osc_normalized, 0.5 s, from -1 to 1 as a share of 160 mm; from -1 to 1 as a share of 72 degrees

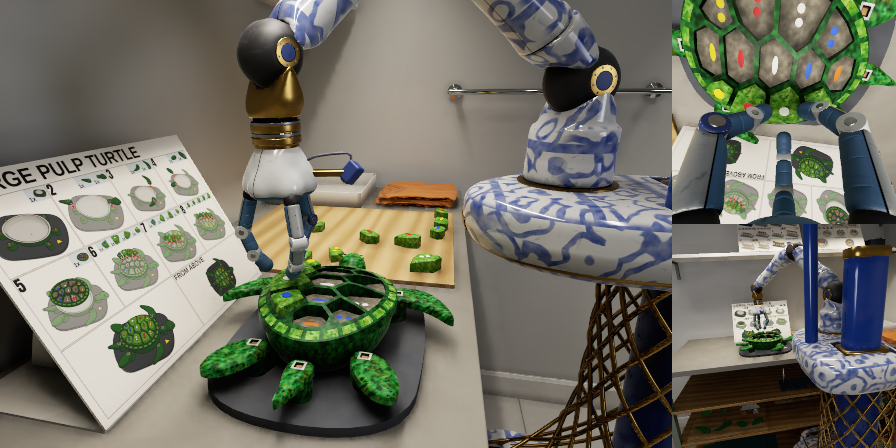R 463 327 931, -2 -2 -100, 37 93 -3, 32, tips 0 -23 147, 22 12 147, -21 12 147. Base. Camera 272 847 1149, 22 -93 -29, -97 -23 -1

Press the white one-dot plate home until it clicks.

[-0.007, 0.000, -0.020, 0.009, -0.011, 0.000, 0.83, 0.000, 0.057, 0.000, -0.046, -0.025, 0.001, 0.043, -0.025, 0.001, 0.000, 0.000, 0.000]
